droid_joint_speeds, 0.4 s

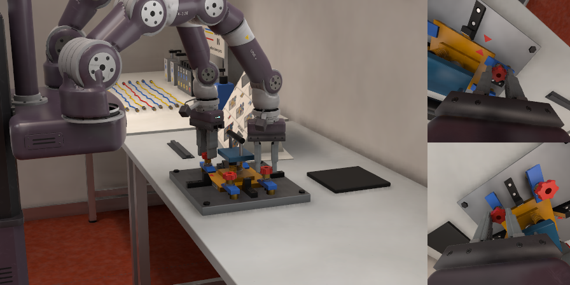R joints -18 51 23 69 0 37 -51, 517 -43 85, 1 0 -100, -93 36 -1, 31. L joints -8 29 42 90 0 19 28, 418 141 86, 0 0 -100, -35 94 0, 31. Torso joints 823. Base. Camera -137 -1584 592, 31 92 -26, 95 -32 -1

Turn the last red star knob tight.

[0.00, 0.01, 0.00, -0.01, 0.00, 0.01, 2.17, 0.78, 0.00, 0.00, 0.01, 0.00, -0.01, 0.00, -2.17, 1.00, 0.000, 0.000, 0.000, 0.000]
